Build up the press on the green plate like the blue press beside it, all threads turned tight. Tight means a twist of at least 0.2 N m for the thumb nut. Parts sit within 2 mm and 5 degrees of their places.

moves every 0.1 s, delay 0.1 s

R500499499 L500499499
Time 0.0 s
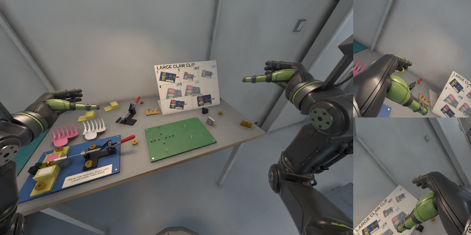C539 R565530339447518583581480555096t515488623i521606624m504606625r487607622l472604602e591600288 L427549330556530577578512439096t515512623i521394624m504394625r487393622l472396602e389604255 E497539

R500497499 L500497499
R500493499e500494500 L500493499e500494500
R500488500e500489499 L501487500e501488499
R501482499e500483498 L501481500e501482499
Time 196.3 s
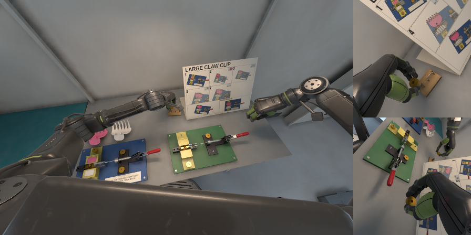C556 R593619324504599511400505492017t515529624i523558625m506564625r491541557l479541552e628568251 L495630349505599513466514407019t515470624i524438625m506436625r490458557l478458552e411593293 E505556

R444502464497460497500e488509524 L523510442493503503500
R444505465495460498500r500501499e482516530 L522510444492503503500
R443508464494459499500e476519535 L518511455494503503500
R444508465494459500500 L510512473496502502500
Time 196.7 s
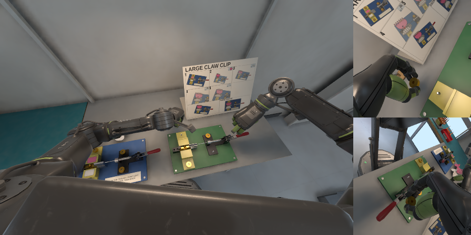C556 R570621308503600509423508437017t515529624i523558625m506564625r490542556l478542551e624572260 L505634323502600504462504408019t515470624i524438625m506436625r490457556l478459551e418601291 E505556

R450516468494464501500 L504509488
R459529474495471501500 L501505495
R474533482496481501500 L500501498
R489527491
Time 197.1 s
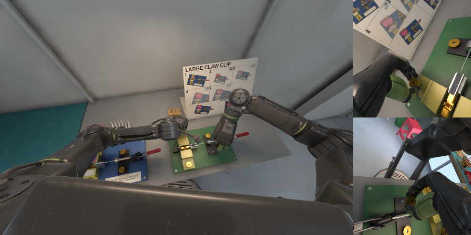C556 R549629295500600501466501406017t515529624i523558625m506564625r490542556l478542551e611582273 L508638316500600500460500408019t515470624i524438625m506436625r490457556l478459551e422604289 E505556

R498518497 L500499499
R500508500
R500502500
hold
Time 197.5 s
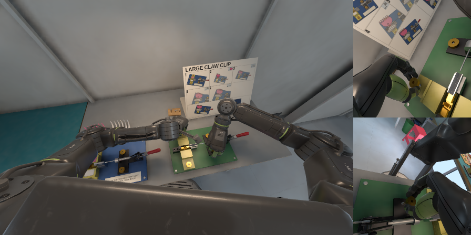C556 R546637293500600499473499404017t515529624i523558625m506564625r490542556l478542551e608586274 L508638316500600500460500408019t515470624i524437625m506436625r490457556l478459551e422604289 E505556

R499499499
R499499499
Ri500497499m499492497r500501500
hold
hold
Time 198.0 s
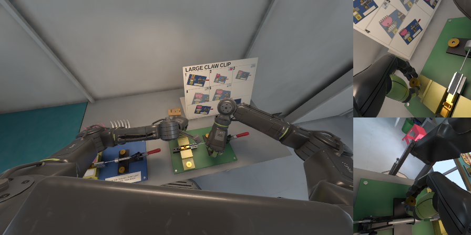C556 R546638293500600499472499404017t515529624i524558625m506564625r490543556l478542551e608586274 L508638316500600500460500408019t515470624i524438625m506436625r490457556l478459551e422604289 E505556

R500499499
Rt500510497m500493497
Rt500508498i499498500m500494498
hold
hold
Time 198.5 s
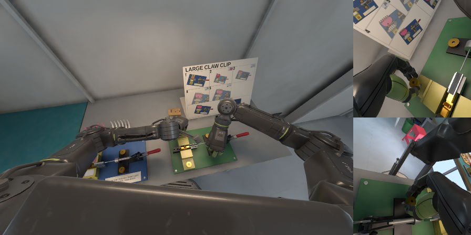C556 R546638293500600499472499404017t515529624i524558625m506564625r490543556l478542551e608586274 L508638316500600500460500408019t515470624i524437625m506436625r490457556l478459551e422604289 E505556

R502502499 L499500498
R505505499499499499500 L499502498501500499500
R504505499 L499503498
R501503499 L499503498
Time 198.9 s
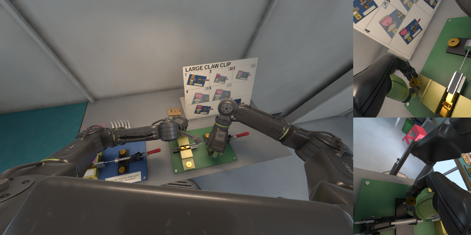C556 R547639293500600499473499404017t515529624i524558626m506564626r490543556l478542551e608587273 L508639315501600501460501408019t515470624i524437625m506436625r490457556l478459551e421604289 E505556

R499502499 L499503499
R499502499 L499503499t502489497m499505498
R499503499 L499503499
R499504499 L500503499
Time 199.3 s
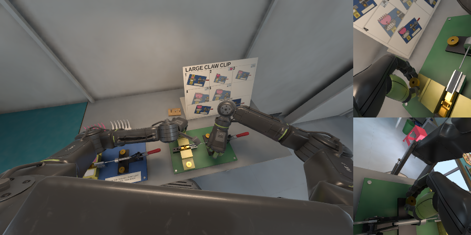C556 R548641292500600498473499404017t515529624i524558626m506564626r490543556l478542551e608587273 L508641315501600501460501408018t515470624i524437625m506436625r490457556l478459551e421605288 E505556

L500502499
R500503499t500510498i500497499m500493497
Rt500511497m500492496
Ri499496498m500492497
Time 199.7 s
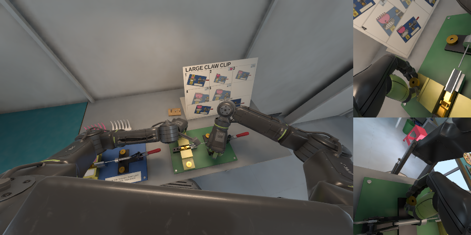C556 R548641293500600499473499404017t515529624i524558626m506564625r490543556l478542551e608588273 L508642315501600501460501408018t516470624i524437626m505436625r490457556l478459551e421605288 E505556

R500501499
R500499499i499497499
R500497499
hold
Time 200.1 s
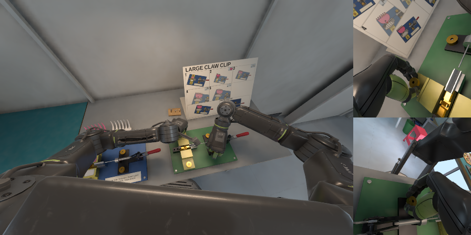C556 R548641293500600499473499404016t515529624i524558625m506564625r490543556l478542551e608587273 L508642315501600501460501408018t516470624i524437626m505436625r490457556l478459551e421605288 E505556

Rt500508498i500499499m500493497
hold
hold
R501499500500501507500t499508498
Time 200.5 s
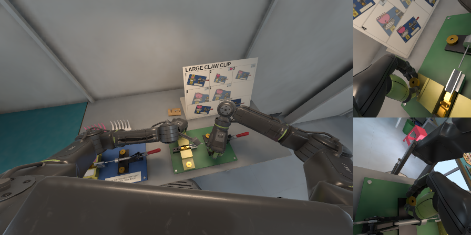C556 R548641292500600498473499404017t515529624i524558625m506564625r490543556l478542551e608587273 L508642315501600501460501408018t516470624i524437626m505436625r490457556l478459551e421605287 E505556

R503499500501501512500
R503499499501500509500
R500499499 Lt500490497
R499501499500500500500
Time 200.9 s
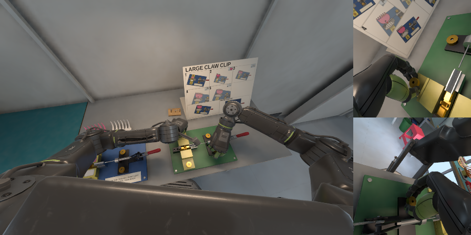C556 R548641293489599499473496404017t514529624i524558625m506564625r490543556l478542551e611587269 L508642315501600501460501408018t516470624i524437626m505436625r490457556l478459551e421605287 E505556

hold
R499501499
R499501499
R499501499
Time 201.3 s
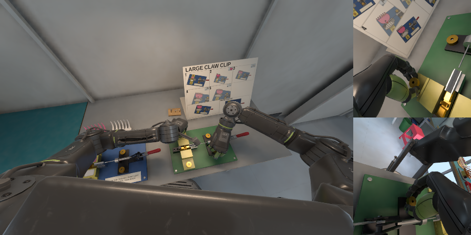C556 R548642293489599499473496404017t514529624i524558625m506564625r490543556l478542551e611587269 L508642315501600501460501408018t515470624i524437626m505436625r490457556l478459551e421605287 E505556

hold
hold
hold
R500500499 L499500500
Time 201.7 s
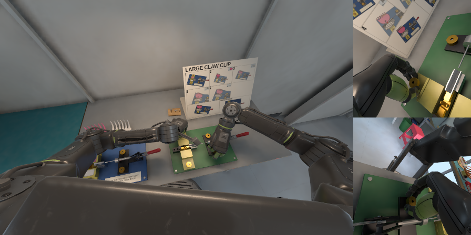C556 R548642293489599499473496404017t514529624i524558625m506564625r490543556l478542551e611588269 L508642315501600501460501408018t515470624i524437626m505436625r490457556l478459551e421605287 E505556

R500501499 L499502500
R499502499 L499502499
R499501499
R499500499
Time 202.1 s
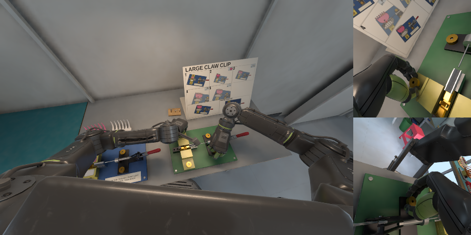C556 R548643293489599499473496404017t514529624i524558625m506563625r490543556l478542551e610588269 L508643315501600501460501408018t515470624i524438625m505437625r490457556l478459551e421605287 E505556

Rt500510498
Rt500509498i500499500
Rt500510498
R499500499500503500500t500513497i499497500m500492497 L499500500500504500500t501488497
R499500498500519500500t500515496i499496499m500491497 L499500500500519500500t501487497i499507498e484485507
R498500497500536500500 L499500500500536500500t501487496
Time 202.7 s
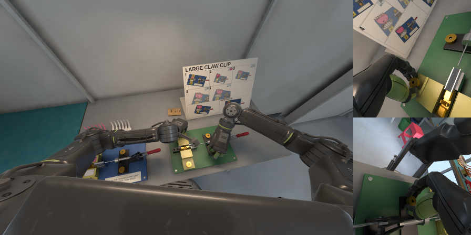C556 R548643293489599500468496405017t514529624i524557625m506563625r490543556l478542551e611588269 L508643315501600501454501411018t515470624i524438625m505437625r490457556l478459551e420605287 E505556

R498500497500544500500t501515496e525492467 L499500499500544500500
R497500497500546500500m500490496 L499500499499546500500t500486496i499506498
R497500498500545500500 L499500499499544500500
R497500499500543500500 L499500500499543499500
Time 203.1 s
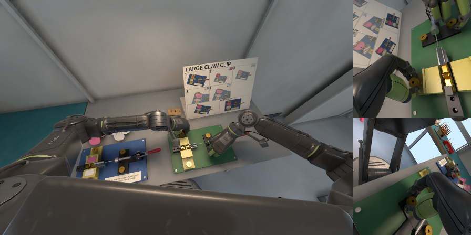C556 R548643292491599506418496443016t513529624i524557625m506563625r490543556l478542551e620585256 L508642315500600500411501455018t515470624i524438625m505437625r490457556l478459551e410592294 E505556

R498500499500541500500 L500500500499541499500e505467522
R498500499500540500500 L500500500499539500500
R498500500501532500500 L500499500500531500500
R499500500501517500500 L500499500500517499500
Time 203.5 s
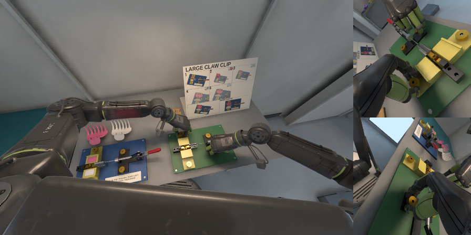C556 R547643292496599510400496498016t513529624i524557625m507564625r490543556l478542551e627580244 L508643316501600500401501512018t515470624i524438625m505437625r490457556l478459551e412579302 E505556

hold
hold
Rt503515496
R501500501497500499500t502508498i500499500m499494498 Lt500493498i499504499m500502499
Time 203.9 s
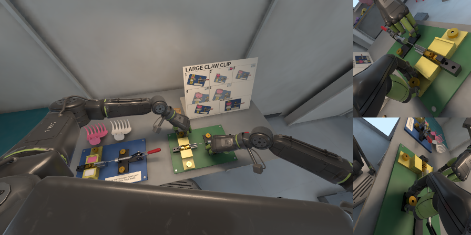C556 R546643292497599511400496506016t513529624i524557625m507564625r490543556l478542551e628579241 L508643316502600499402502521018t516470624i524437625m505437625r490457556l478459551e413579303 E505556

R501498504492500498500t500501500i500499500m500499500 L500499499500500501500t500499500i500501500m500501500
R501497505491491497500t500498500i500502500m500502500 L499499499501495502500t500502500i500498500m500498500
R501498504495473497500t499496500i500503500m500504500 L499499499501484501500t500504500i500496500m500496500
R500498503499459499500t499491500i501512500m500508500r500499502l500499501 L499499499500476500500t500509500i500489500m500490500r500501502l500501501e491499495
